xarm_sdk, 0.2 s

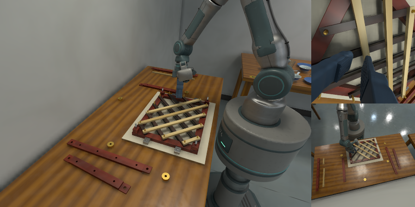R 367 -197 88, 4 35 -94, 11 93 35, 20. Base. Camera 522 604 576, -3 -83 -56, -100 2 2
arm.set_servo_cartesian([366.8, -197.4, 88.3, 159.4, 0.1, 173.0])
arm.set_gripper_position(193)
base.move(0.0, 0.0, 0.0)

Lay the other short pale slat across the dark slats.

arm.set_servo_cartesian([353.0, -258.5, 88.1, 161.4, 0.0, 156.8])
base.move(0.0, 0.1, 0.0)
